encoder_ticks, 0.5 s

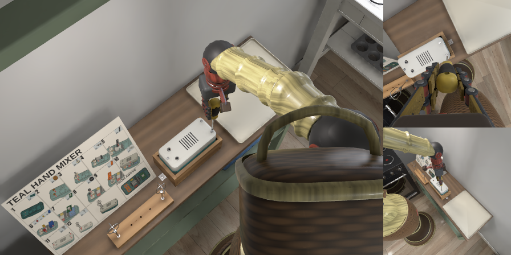R joints -11 -7 28 105 0 53 15, 479 91 312, 1 0 -100, -5 -100 0, 30. Torso joints 315. Base. Camera -38 339 1439, 39 -13 -91, -33 -94 -1
1918,1973,2365,3242,2046,2654,2215,30,315,0,0,2048

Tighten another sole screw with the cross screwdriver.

1919,1974,2365,3242,2041,2652,1432,21,315,0,0,2048
